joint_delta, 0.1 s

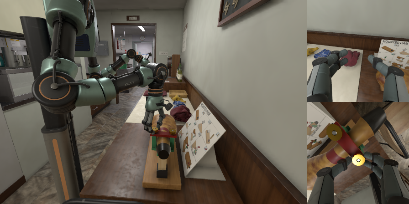R joints -14 34 122 34 -103 168, 339 -337 269, 0 1 -100, -87 -50 0, 28, tips 0 -23 145, 12 22 147, -12 21 146. L joints -3 12 132 17 -69 83, 547 220 458, 84 -19 -51, -26 -96 -6, 48, tips 0 33 145, 12 -32 147, -12 -32 147. Torso joints 933. Base. Camera 165 -854 556, 29 91 -30, 95 -30 1

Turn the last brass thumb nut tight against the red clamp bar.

R497501503496503481504t500498500i500502500m500503500 L500500500500500500501t500500500i500500499m500500500 B500500500
